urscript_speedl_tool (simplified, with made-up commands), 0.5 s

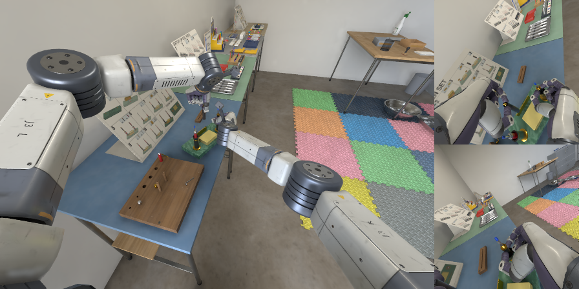R 3 477 682, -56 44 70, 78 0 63, 2, tips 17 32 107, 19 56 109, 6 43 74, -10 41 66, -22 39 60. L -58 391 612, -1 100 -1, 45 0 -89, 1, tips 18 -34 106, 19 -57 108, 7 -45 63, -10 -43 56, -22 -42 51. Head 12 44. Camera 1348, 0 69 72, 100 0 0

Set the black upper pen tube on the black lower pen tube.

right: speedl(in_tool([0.000, 0.000, 0.000, 0.00, 0.00, 0.00]), a=5)
right: rq_move(255)
right: set_thumb([0.002, 0.020, -0.006])
right: set_index([0.004, -0.021, -0.010])
right: set_middle([0.000, 0.000, -0.010])
right: set_ring([0.000, 0.000, -0.011])
right: set_little([0.003, 0.002, -0.011])
left: speedl(in_tool([0.143, -0.048, -0.036, 0.00, -0.01, 0.23]), a=5)
left: rq_move(255)
left: set_thumb([0.000, 0.000, 0.000])
left: set_index([0.000, 0.000, 0.000])
left: set_middle([0.000, 0.000, 0.000])
left: set_ring([0.000, 0.000, 0.000])
left: set_little([0.000, 0.000, 0.000])
set_head([0.00, 0.00])
